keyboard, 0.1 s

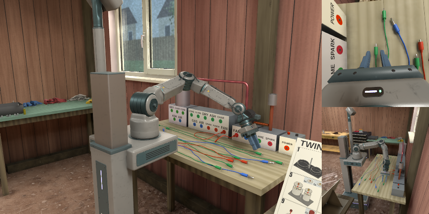R 508 481 1280, 34 86 -39, -75 0 -66, 29. Base. Camera 522, 0 19 98, 100 2 0

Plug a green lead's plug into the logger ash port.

> f6
